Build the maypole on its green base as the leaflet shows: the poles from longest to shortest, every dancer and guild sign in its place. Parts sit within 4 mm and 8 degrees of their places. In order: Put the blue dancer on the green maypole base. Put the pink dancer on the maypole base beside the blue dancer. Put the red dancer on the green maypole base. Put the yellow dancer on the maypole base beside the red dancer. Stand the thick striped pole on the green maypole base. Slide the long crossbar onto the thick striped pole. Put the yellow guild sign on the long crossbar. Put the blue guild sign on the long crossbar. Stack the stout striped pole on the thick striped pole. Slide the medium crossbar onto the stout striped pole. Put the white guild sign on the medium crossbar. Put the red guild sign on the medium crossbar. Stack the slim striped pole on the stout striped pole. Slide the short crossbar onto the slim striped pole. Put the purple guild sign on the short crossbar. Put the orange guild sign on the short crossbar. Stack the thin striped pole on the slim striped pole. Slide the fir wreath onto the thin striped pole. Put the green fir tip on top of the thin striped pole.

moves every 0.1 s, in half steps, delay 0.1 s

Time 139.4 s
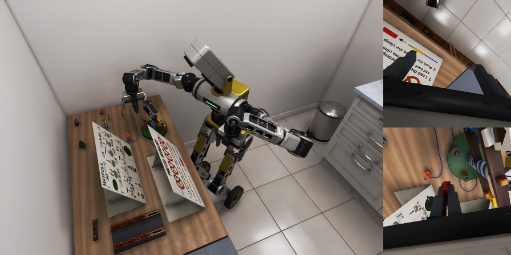C545 R421729518499600500592501540005e428705582 L539708421500600500572500431110e604680408

R595450476501480498500e490458477
R598452484499480497500e492458476
R589460491499482497500e496458477
R573468493501486498500e497462480 Le497506497
R546480496501490498500e499474487
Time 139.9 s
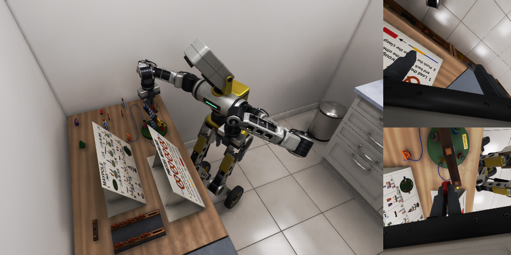C545 R443718514499600500585500553005e427696577 L539708421500600500572500431110e604680408

R520492497
R504498500498500499500
hold
R498500499
R496512505
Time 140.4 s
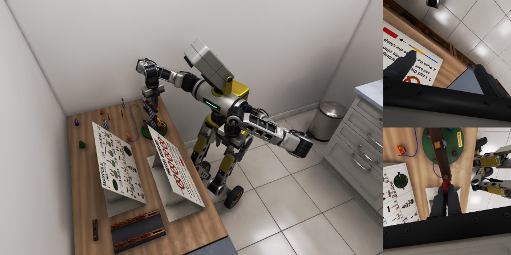C545 R447716514500600500583500555005e427692575 L539708421500600500572500431110e604681408

R491526514e511506528
R491528514e512504530
R496520505
R500514500
R501514498501500498500
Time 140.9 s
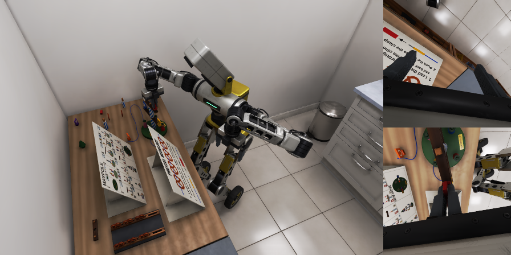C545 R446722516500600500583500555005e428694580 L539708421500600500572500431110e604681408

R500514500
R499514502
R499510502
R500506500
hold
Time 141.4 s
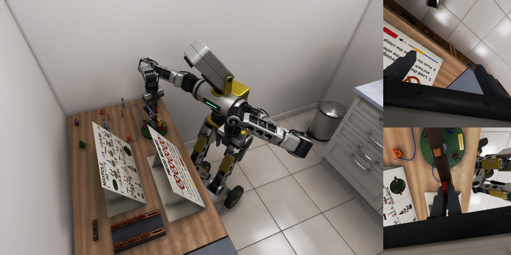C545 R446725516500600500583499555005e429695581 L539708421500600500572500431110e604681408

hold
R500500500500500500515
hold
hold
hold
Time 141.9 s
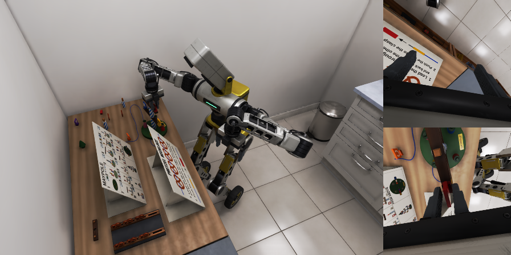C545 R446725516500600500583499555020e429695581 L539708421500600500572500431110e604681408

R500474500
R498448499500498500500
R488436504500494504500e503466493
R473440509502490507500e508462501
R453472516503480514500e511480515
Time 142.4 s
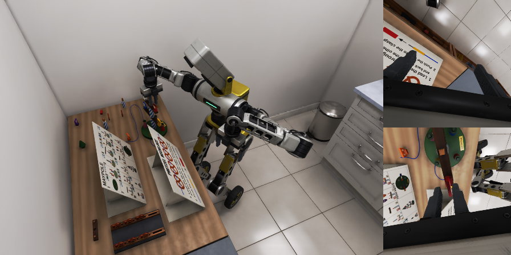C545 R443713517498600501581501559020e429689580 L539708421500600500572500431110e604681408

R435508520506472519500e511504528
R426528526505470521500e512520530
R424528525505470521500e513522533
R424528525507470522500
R425528523507470522500
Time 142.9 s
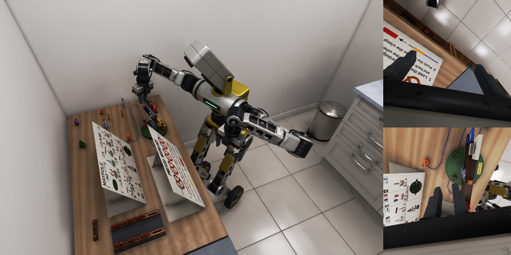C545 R426717522482598502564510576020e432692586 L539708421500600500572500431110e604681408

R425530523505468521500
R425528523505468521500
R425528523504470523500
R424528520504470523500
R426528521504468523500
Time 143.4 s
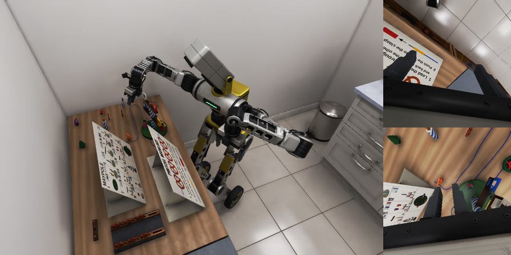C545 R407725528463593499537516591020e436699594 L539708421500600500572500431110e604681408

R426526521506468524500
R426526521506468524500
R426528521505470521500
R431532519505470521500
R438536517505468521528
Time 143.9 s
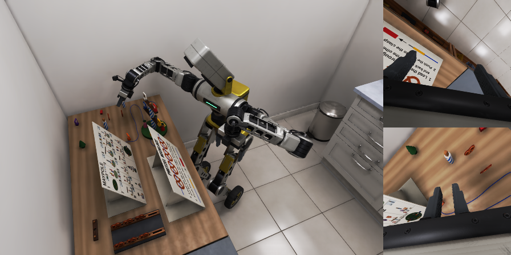C545 R387732533447585490507515599020e442705602 L539708421500600500572500431110e604681408

R443544515504468523500
R450552513504470523500
R458558510504470523500
R463562507505468521500
R466566504503468520500e520512514
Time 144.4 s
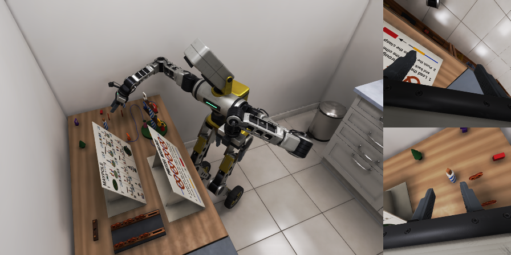C545 R373746537436574478476509597048e449709608 L539708421500600500572500431110e604681408

R468566505503470520500
R473558503504474519500
R481546504503478514500
R491524501
R497508501
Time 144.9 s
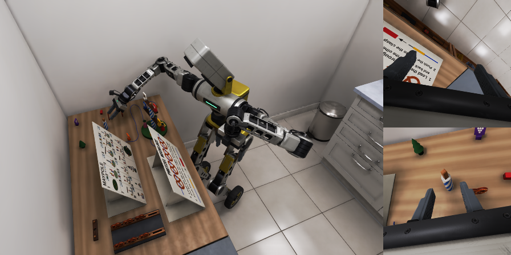C545 R366760538433565464453500588048e451710610 L539708421500600500572500431110e604681408

R500502500499500502500
R500500500
hold
hold
hold
R485518490
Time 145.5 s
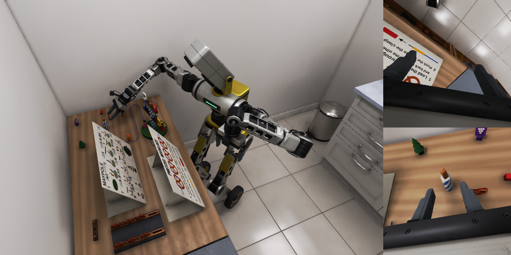C545 R366760538432564464453500588048e451710610 L539708421500600500572500431110e604681408

R471536480
R461546474
R458544476
R463534480
R473524486
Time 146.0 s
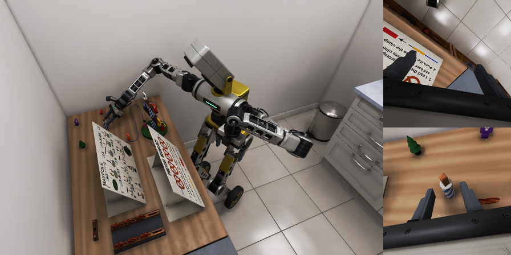C545 R358769533432564464453500588048e442707602 L539708421500600500572500431110e604681408

R488512493
hold
hold
R499500502500500500460
R499500502500500500460
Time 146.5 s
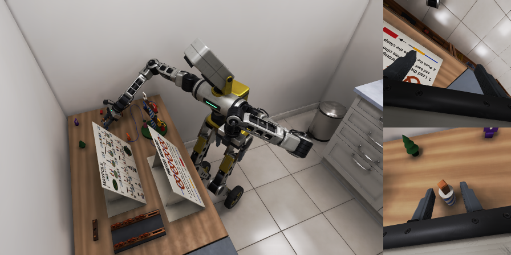C545 R355772531432564464453500588048e438707598 L539708421500600500572500431110e604681408

R500500500500500500460
R500500500501500498478
hold
R500500500500500500500
hold
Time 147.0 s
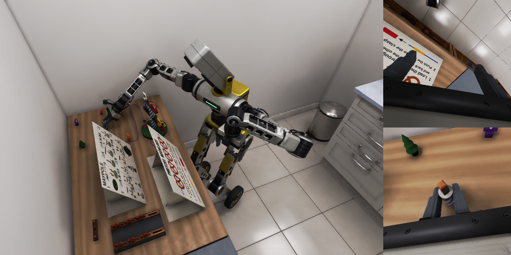C545 R355772532433565464453500588021e438707598 L539708421500600500572500431110e604681408

hold
R502476501
R504448500500498500500
R516422497500492500500
R534410496500484500500
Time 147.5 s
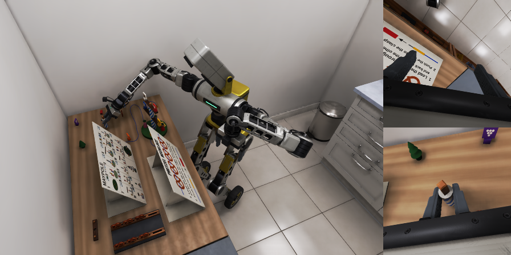C545 R356765532433564463452500588021e440707600 L539708421500600500572500431110e604681408

R558412494500474500500
R576422492500468500500
R585428489500464500500
R587430490500460500500
R587430490500460500500e540522524
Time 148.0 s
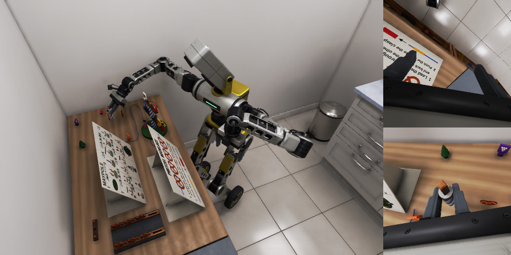C545 R374743530444564447431500572021e452710610 L539708421500600500572500431110e604681408

R587430490500460500500e532526516
R589430491501462498500
R589430491499462497500
R589430491499462497500
R588430493500460500500
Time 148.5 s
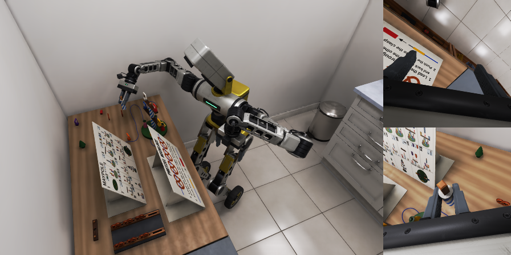C545 R397724528466564431410500544021e461715615 L539708421500600500572500431110e604681408

R590430493500460500500
R589428495501462498500e486504492
R590430493501462498500e475500486
R586432494501462498500
R574440496501468498500
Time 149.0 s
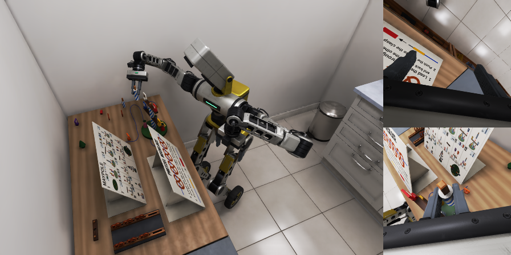C545 R421706527492564424400499510021e459716614 L539708421500600500572500431110e604681408

R557454496501474498500
R531474497
R511490498
R501498498498498499500
hold
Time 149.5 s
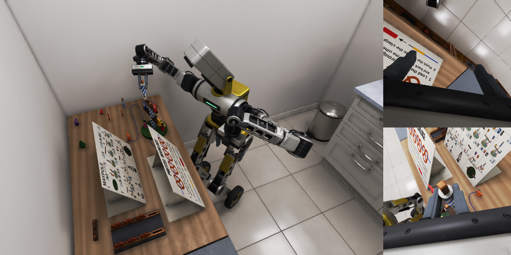C545 R432697526504565424400500495021e455714612 L539708421500600500572500431110e604681408

R498500499500500500500
R502504501
R513518499
R524534498
R527540497
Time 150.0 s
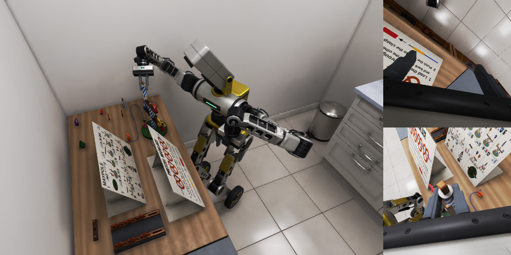C545 R433700526504564424400500494021e456714612 L539708421500600500572500431110e604681408

R520542497498500499500
R511540498e528524511
R506538500e523522507
R502532501
R502528501
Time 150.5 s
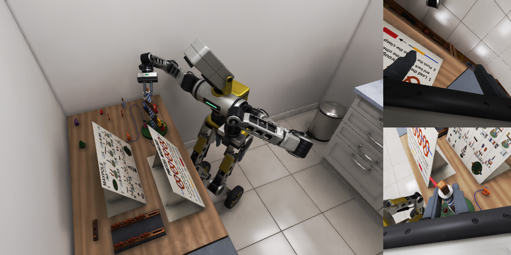C545 R437711525504564423400500494021e464720616 L539708421500600500572500431110e604681408

R500522500
R500514500
R499510502
R499514502502500501500
hold
